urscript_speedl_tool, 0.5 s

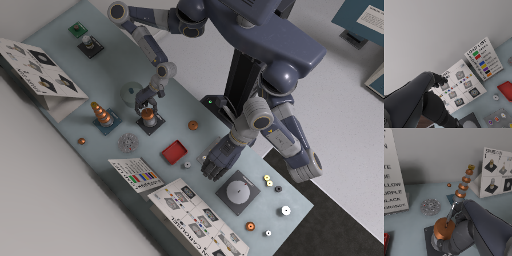R -205 1187 492, 5 91 -41, -100 1 -9, 34, tips 16 12 125, 15 78 126, 6 45 63, -10 43 56, -22 42 50. L 81 888 210, 0 100 0, 71 0 71, 96, tips 15 12 123, 21 -106 124, 4 -106 125, -13 -107 122, -28 -104 102. Base. Camera 1300, 0 94 33, 100 0 0

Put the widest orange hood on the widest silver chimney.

speedl(in_tool([-0.033, -0.001, 0.069, 0.00, 0.00, 0.00]), a=5) # right
rq_move(203) # right
set_thumb([0.000, 0.000, 0.000]) # right
set_index([0.000, 0.000, 0.000]) # right
set_middle([0.000, 0.000, 0.000]) # right
set_ring([0.000, 0.000, 0.000]) # right
set_little([0.000, 0.000, 0.000]) # right
speedl(in_tool([0.000, 0.000, 0.000, 0.00, 0.00, 0.00]), a=5) # left
rq_move(0) # left
set_thumb([0.000, 0.000, 0.000]) # left
set_index([0.000, 0.000, 0.000]) # left
set_middle([0.000, 0.000, 0.000]) # left
set_ring([0.000, 0.000, 0.000]) # left
set_little([0.000, 0.000, 0.000]) # left
set_base([0.000, 0.000, 0.000])
